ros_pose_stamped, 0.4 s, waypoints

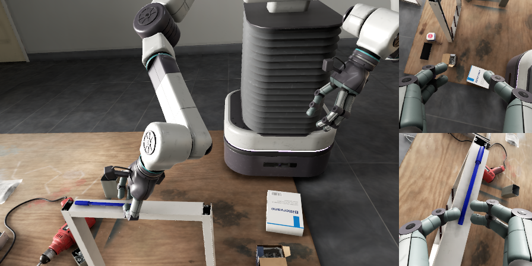R 720 -460 367, -10 -57 -82, -89 -31 32, 14, tips 0 -16 130, 12 15 130, -12 15 130. L 530 21 493, 11 -51 -85, -99 -15 -4, 60, tips 0 39 145, 12 -38 146, -12 -38 146. Camera 1153 -199 838, -84 -12 -53, -10 99 -7
right_pose: {position: {x: 0.7200, y: -0.4596, z: 0.3669}, orientation: {x: 0.800, y: -0.517, z: 0.120, w: 0.278}}
right_gripper: {position: 0.0138}
right_thumb: {thumb_x: 0.0000, thumb_y: -0.0162, thumb_z: 0.1295}
right_index: {index_x: 0.0115, index_y: 0.0147, index_z: 0.1301}
right_middle: {middle_x: -0.0115, middle_y: 0.0147, middle_z: 0.1301}
left_pose: {position: {x: 0.5296, y: 0.0205, z: 0.4927}, orientation: {x: 0.727, y: -0.631, z: 0.217, w: 0.163}}
left_gripper: {position: 0.0596}
left_thumb: {thumb_x: 0.0000, thumb_y: 0.0389, thumb_z: 0.1455}
left_index: {index_x: 0.0115, index_y: -0.0378, index_z: 0.1464}
left_middle: {middle_x: -0.0115, middle_y: -0.0378, middle_z: 0.1464}

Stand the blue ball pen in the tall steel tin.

right_pose: {position: {x: 0.7198, y: -0.4591, z: 0.3603}, orientation: {x: 0.801, y: -0.517, z: 0.120, w: 0.278}}
right_gripper: {position: 0.0141}
right_thumb: {thumb_x: 0.0000, thumb_y: -0.0164, thumb_z: 0.1296}
right_index: {index_x: 0.0115, index_y: 0.0150, index_z: 0.1303}
right_middle: {middle_x: -0.0115, middle_y: 0.0150, middle_z: 0.1303}
left_pose: {position: {x: 0.5295, y: 0.0207, z: 0.4932}, orientation: {x: 0.727, y: -0.631, z: 0.217, w: 0.163}}
left_gripper: {position: 0.0599}
left_thumb: {thumb_x: 0.0000, thumb_y: 0.0388, thumb_z: 0.1456}
left_index: {index_x: 0.0115, index_y: -0.0383, index_z: 0.1463}
left_middle: {middle_x: -0.0115, middle_y: -0.0383, middle_z: 0.1463}
